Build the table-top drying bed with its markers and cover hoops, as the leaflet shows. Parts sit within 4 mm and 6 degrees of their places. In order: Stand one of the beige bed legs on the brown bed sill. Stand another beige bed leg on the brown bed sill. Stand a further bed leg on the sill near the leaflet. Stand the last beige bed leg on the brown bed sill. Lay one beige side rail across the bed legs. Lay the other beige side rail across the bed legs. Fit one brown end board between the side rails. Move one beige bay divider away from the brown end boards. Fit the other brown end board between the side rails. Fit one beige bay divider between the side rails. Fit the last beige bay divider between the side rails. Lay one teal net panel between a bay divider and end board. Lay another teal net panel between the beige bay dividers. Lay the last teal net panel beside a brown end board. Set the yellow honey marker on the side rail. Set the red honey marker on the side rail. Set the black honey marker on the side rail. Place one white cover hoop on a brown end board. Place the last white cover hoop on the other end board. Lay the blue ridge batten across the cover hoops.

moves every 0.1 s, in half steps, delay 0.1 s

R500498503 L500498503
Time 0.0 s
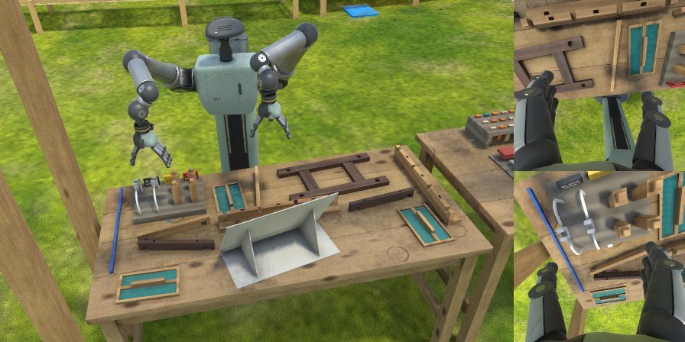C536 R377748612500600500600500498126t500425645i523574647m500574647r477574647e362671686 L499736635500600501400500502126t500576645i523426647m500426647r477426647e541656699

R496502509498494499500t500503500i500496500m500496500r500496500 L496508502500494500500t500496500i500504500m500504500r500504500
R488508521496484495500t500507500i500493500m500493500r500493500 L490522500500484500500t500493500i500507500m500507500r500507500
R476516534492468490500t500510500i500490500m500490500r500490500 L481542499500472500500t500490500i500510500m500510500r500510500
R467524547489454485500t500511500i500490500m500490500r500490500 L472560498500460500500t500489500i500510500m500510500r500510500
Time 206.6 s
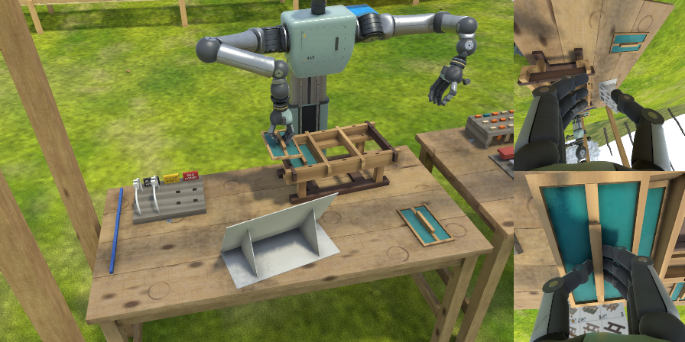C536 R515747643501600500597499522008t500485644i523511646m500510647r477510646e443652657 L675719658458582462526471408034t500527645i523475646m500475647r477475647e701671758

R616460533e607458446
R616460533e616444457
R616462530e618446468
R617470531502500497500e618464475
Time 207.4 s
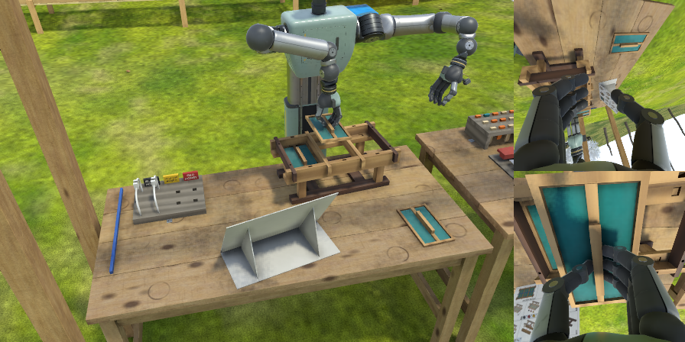C536 R564739656503600501597497523008t500485644i523511646m500510647r477510646e493637640 L675719658457582462526471408034t500527645i523475646m500475647r477475647e701671758

R520580507
R503560502
R496538502
R496516502t500526486i500483492m500482491
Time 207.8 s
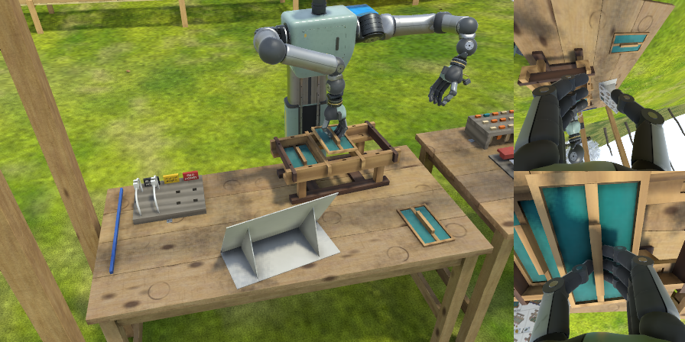C536 R569754657504600501597496524008t500485644i523511646m500510647r477510646e503648637 L675720657457582462526471408034t500527645i523475646m500475647r477475647e701671758

hold
hold
hold
hold
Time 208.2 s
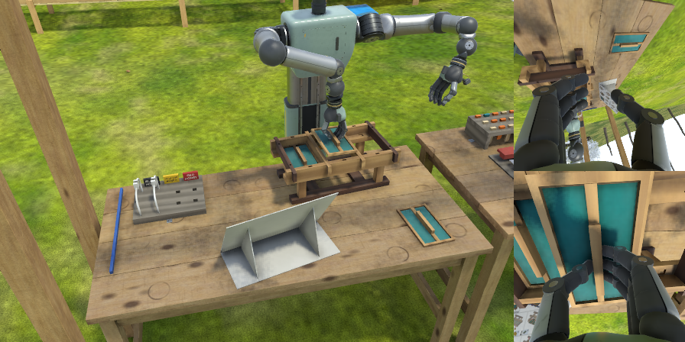C536 R569755657504600501597496524008t500485644i523510646m500510647r477510646e504649636 L675719658457582462526471408034t500527645i523475646m500475647r477475647e701671759

hold
hold
R496498502
hold
R496498502
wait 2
R498508503501500496500
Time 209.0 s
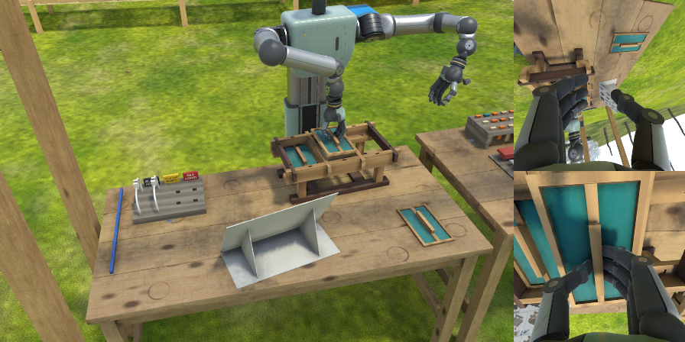C536 R569755657504600501597496524008t500485644i523510646m500510647r477510646e503649636 L675719658457582462526471408034t500527645i523475646m500475647r477475647e701671759

R499518504502498494500
R499520504502498494500e498512499
R500516503e501510498
R498512503e500510497
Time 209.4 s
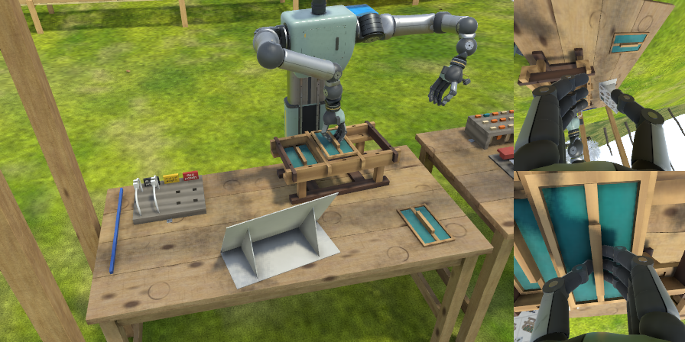C536 R569759657508600502597492525008t500485644i523510646m500510647r477510646e502652636 L675719658457582462526471408034t500527645i523475646m500475647r477475647e701671759

R496506502
R498502499
R501500498
R500502503
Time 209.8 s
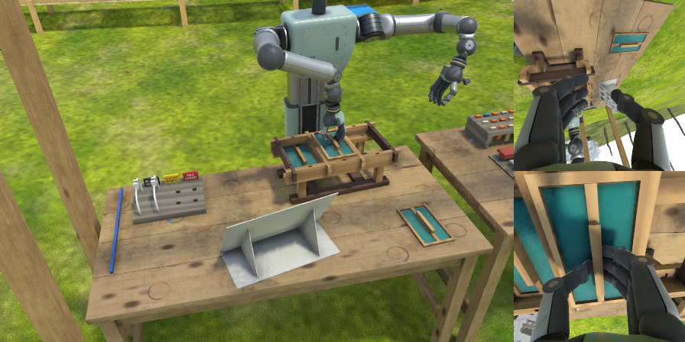C536 R569761657508600502597492525008t500485644i523510646m500510647r477510646e502653636 L675719658457582462526471408034t500527645i523475646m500475647r477475647e701671759

R501502506
R498500506
R494500505
R492500501
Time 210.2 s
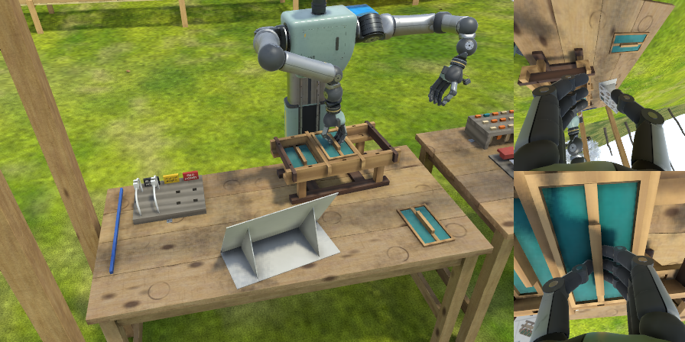C536 R569761658508600502597492525008t500485644i523510646m500510647r477510646e503654635 L675720658457582462526471408034t500527645i523475646m500475647r477475647e701671759

R494502498
R498504499
R500506503
R500504503t500526487i500483491r500483492
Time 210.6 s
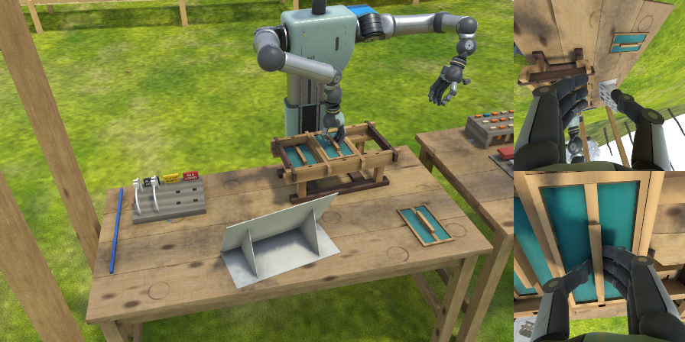C536 R569762657508600502597492525008t500485644i523510646m500510647r477510646e502654635 L675719658457582462526471408034t500527645i523475646m500475647r477475647e701671759

hold
hold
R496498502
hold
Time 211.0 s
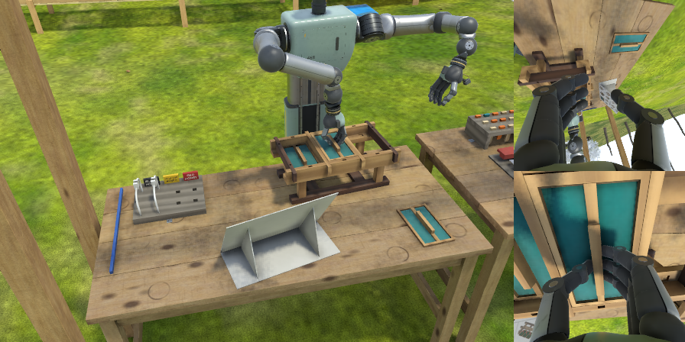C536 R569763657508600502597492525008t500484644i523510645m500510646r477510646e502655635 L675720658457582462526471408034t500527645i523475646m500475647r477475647e701671759

hold
hold
R499510502
R499524502
R496530502
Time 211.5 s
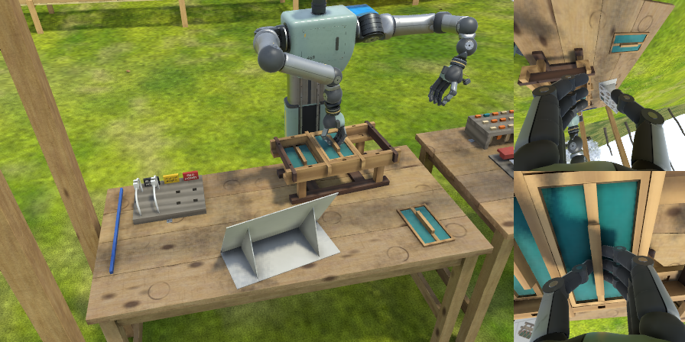C536 R569763657508600502597492525008t500484644i523510645m500510646r477510646e503656635 L675719658457582462526471408034t500527645i523475646m500475647r477475647e701671759

R497528500
R497526500
R496520502
R498510503
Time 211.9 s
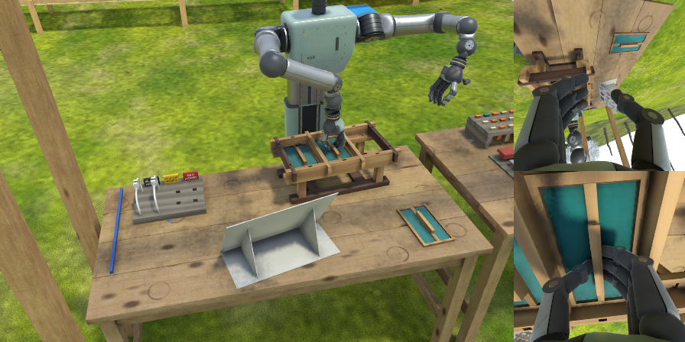C536 R569770657508600502597492525008t500484644i523510645m500510646r477510646e504661635 L675719658457582462526471408034t500527645i523475646m500475647r477475647e701671759

hold
hold
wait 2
R497500500t500514494i500491496m500491496r500491496
Rt500499500i500499500m500499500r500499500
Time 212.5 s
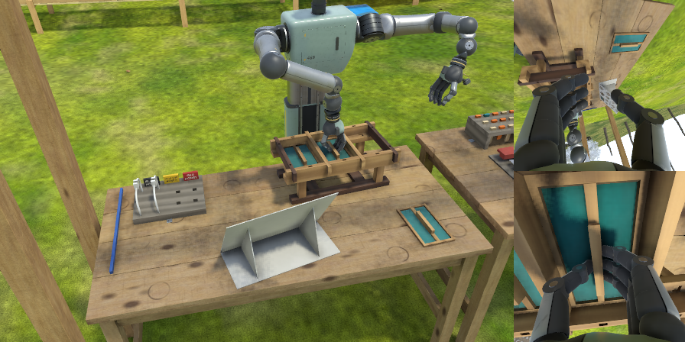C536 R569771657508600502597492525008t500484644i523510645m500510646r477510646e504662635 L675720658457582462526471408034t500527645i523475646m500475647r477475647e701671758

Ri500501500m500501500r500501500
hold
Rt500500499i500501500m500501500r500501500
Rt500499500i500501500m500501500r500501500
R499496502t500496500i500504500m500504500r500504500
R499482502
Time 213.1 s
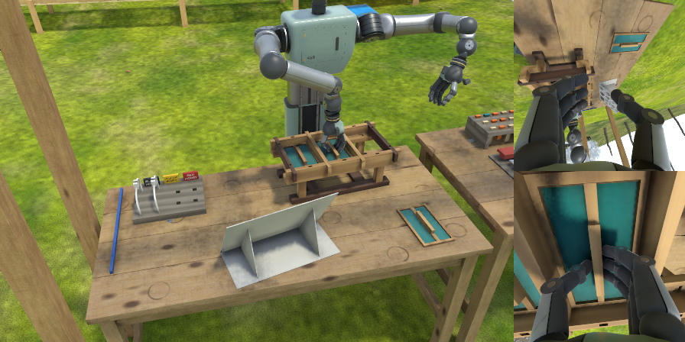C536 R569772657508600502597492525013t500481644i523512646m500512647r477512647e504662635 L675720658457582462526471408034t500527645i523475646m500475647r477475647e701671758

R497464500t500499500i500501500m500501500r500501500e498472503
R493452500501498498500t500497500i500505500m500506500r500506500e485462504
R487446498500494497500t500493501i500508501m500509500r500509500e477460505
R462450488496482495500i500509501m500510500r500510500
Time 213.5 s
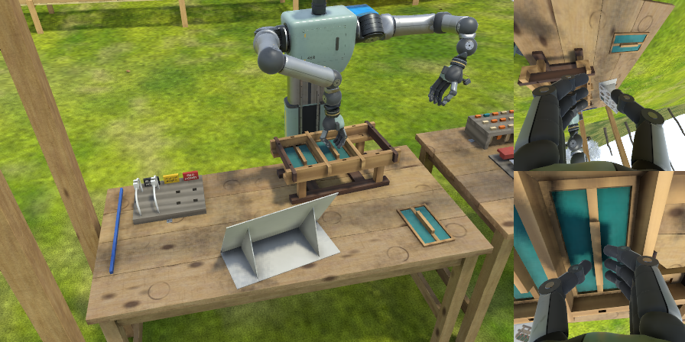C536 R569764657509600502596491526021t500478644i523517646m500517647r477517647e502656635 L675720658457582462526471408034t500527645i523475646m500475647r477475647e701671758

R433456477492470490500
R408456467489460485500t500499500i500504500
R396450461485452482500
R391450460483450486500e333478566
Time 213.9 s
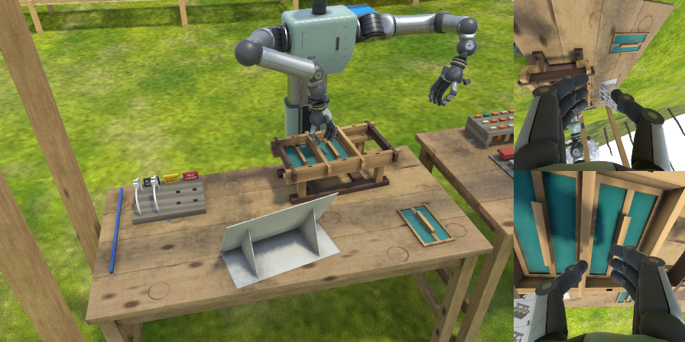C536 R554753651517598498586486549034t500473645i523524647m500525647r477525647e481649638 L675720658457582462526471408034t500527645i523475646m500475647r477475647e701671759

R391450460480450486500e338488587
R396450461480450486500
R396450461479450488500
R392450458476450488500
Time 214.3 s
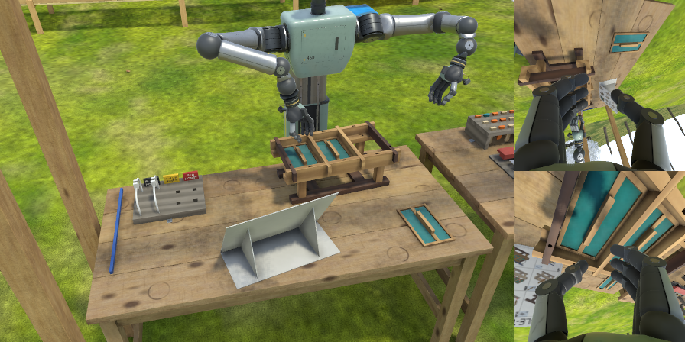C536 R531742641530595492560488579034t500473645i523525647m500525647r477525647e445648657 L675719658457582462526471408034t500527645i523475646m500475647r477475647e701671759

R392450458475452487500
R392450458472452488500
R394450459471454489500
R395450458470454491500
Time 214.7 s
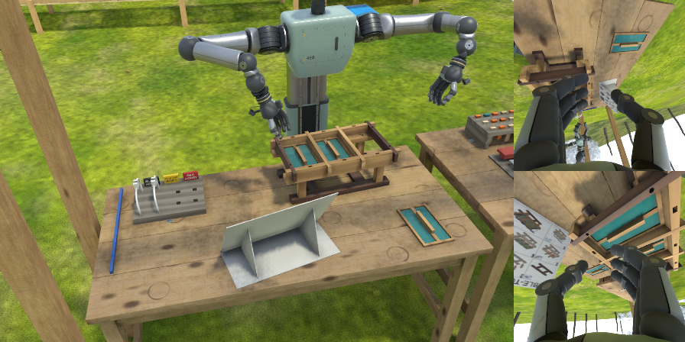C536 R508731632542590487528501596034t500473645i523525647m500525647r477525647e421659685 L675719658457582462526471408034t500527645i523475646m500475647r477475647e702671758

R400452459469456493500
R409456463470462494500
R421462469475468494500
R446472479481478496500
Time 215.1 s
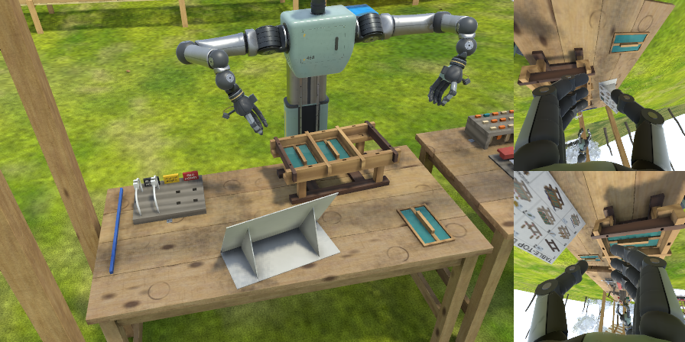C536 R487722623552583482499522598034t500473645i523525647m500525647r477525647e415669701 L675719658457582462526471408034t500527645i523475646m500475647r477475647e702671758

R469484488488486499500
R486492495494494501500
R496496499497498500500
hold
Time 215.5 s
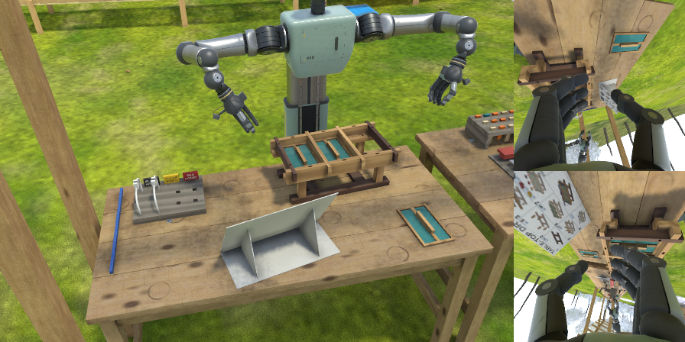C536 R481719620555581481490529595034t500473645i523525647m500525647r477525647e415671703 L675719658458582462526471408034t500527645i523475646m500475647r477475647e702671758

hold
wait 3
R503500502
hold
hold
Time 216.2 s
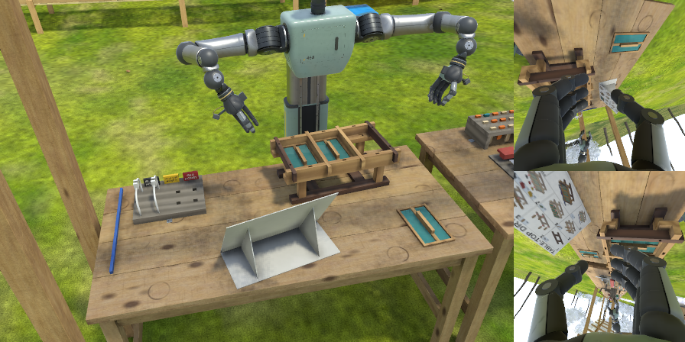C536 R481719620555581480490529595034t500473645i523525647m500525647r477525647e415671703 L675719658458582462526471408034t500527645i523475646m500475647r477475647e702671758

hold
B503499500
B512495500
B526489500
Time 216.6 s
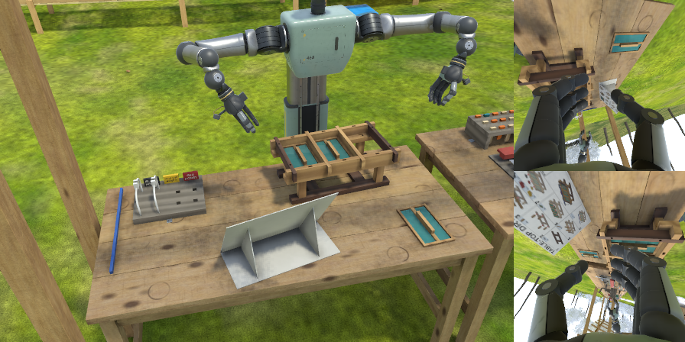C536 R481719620555581480490529595034t500473645i523525647m500525647r477525647e415671702 L675719658457582462526471408034t500527645i523475646m500475647r477475647e701671758

B538484500
B546481500
B548480499
B546481499
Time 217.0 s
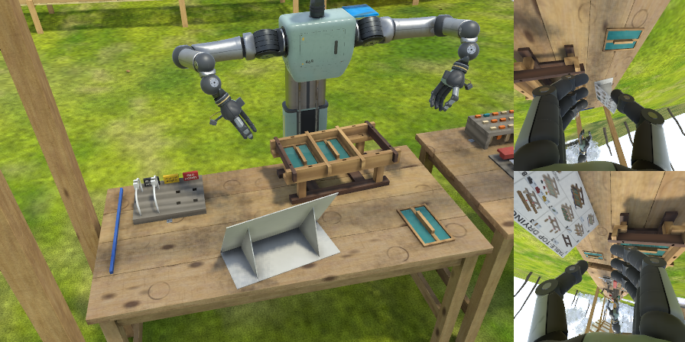C536 R478719605555581480491530595034t500473645i523525647m500525647r477525647e412671687 L672719642457582462526471408034t500527645i523475646m500475647r477475647e698671742

B537484500
B524490501
B510496500
hold
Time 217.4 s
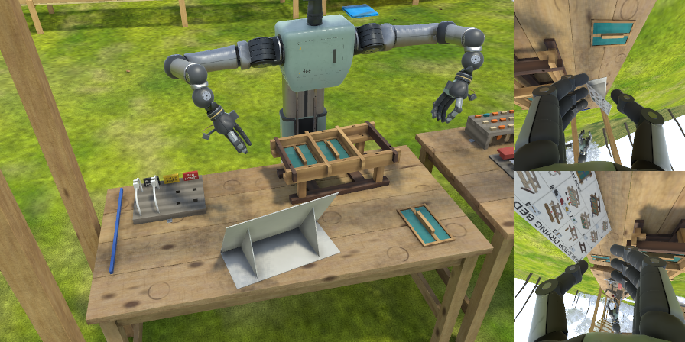C536 R474720586555581481491529595034t500473645i523525647m500525647r477525647e408671670 L667720623458582462526471408034t500527645i523475646m500475647r477475647e694672725

hold
hold
hold
hold
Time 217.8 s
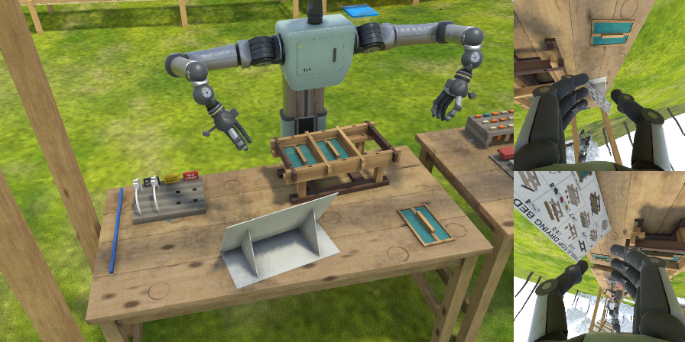C536 R474718588555581480491530595034t500473645i523525647m500525647r477525647e408671670 L668719625457582461526470408034t500527645i523475646m500475647r477475647e695671725

hold
hold
hold
hold
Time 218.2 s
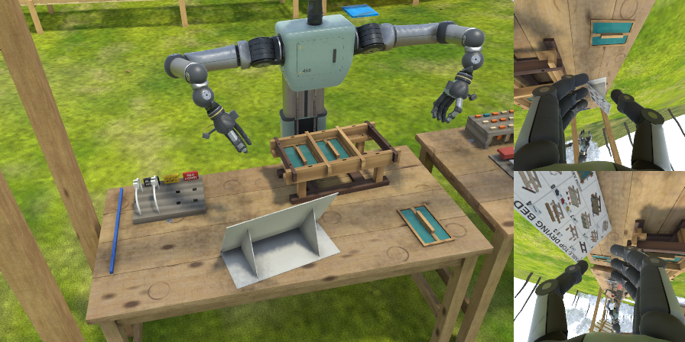C536 R474719586555581481491529595034t500473645i523525647m500525647r477525647e408671669 L668720623457582462526471408034t500527645i523475646m500475647r477475647e695671724

L496514492506492502500
L492532477513484502500
L487554464522472501500
L482572453529462501500
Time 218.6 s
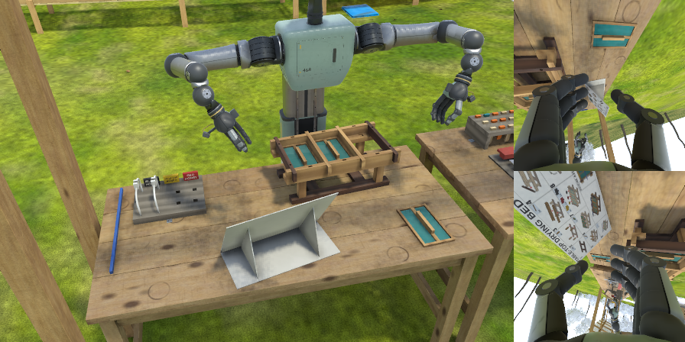C536 R474719587555581480491529595034t500473645i523525647m500525647r477525647e408671669 L667723622459583463532475408034t500527645i523475646m500475647r477475647e695669722

L480582445530454502500
L477590439533448501500
L476596437533444499500
L477598435531442497500
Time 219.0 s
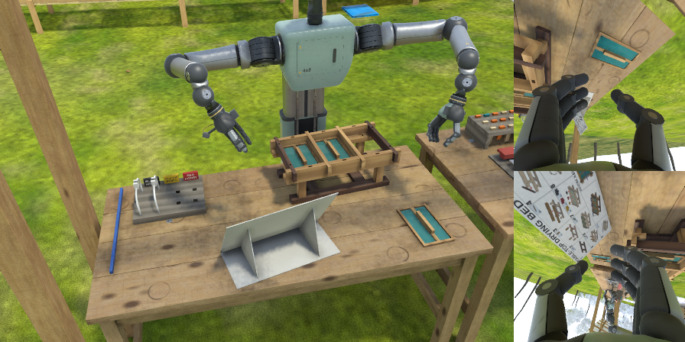C536 R474719587555581480491529595034t500473645i523525647m500525647r477525647e408671669 L663741610468591472560497420034t500527645i523475646m500475647r477475647e695661703

L476596437530442496500
L474596436526442494500
L474596436526440491500
L476594437524440490500
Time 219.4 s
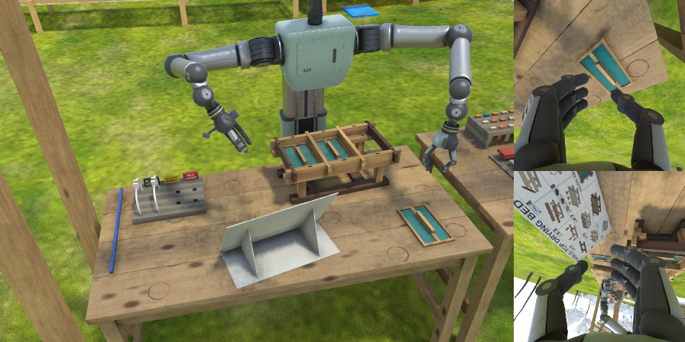C536 R474719587555581480491529595034t500473645i523525647m500525647r477525647e408671669 L658763595481597483588510454034t500527645i523475646m500475647r477475647e688661674

L477596435521440488500
L478592438518442488500
L479580446514448488500
L484566457511458488500
